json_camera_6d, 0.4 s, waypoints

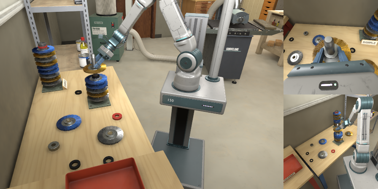R -281 -179 1178, -67 74 0, -50 -45 74, 44. Base. Camera 730, 1 -85 -52
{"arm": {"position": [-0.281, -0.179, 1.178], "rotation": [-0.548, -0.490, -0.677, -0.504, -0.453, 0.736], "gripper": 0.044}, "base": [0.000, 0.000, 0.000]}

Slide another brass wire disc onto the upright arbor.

{"arm": {"position": [-0.282, -0.143, 1.199], "rotation": [-0.544, -0.494, -0.678, -0.504, -0.453, 0.735], "gripper": 0.034}, "base": [0.000, 0.000, 0.000]}
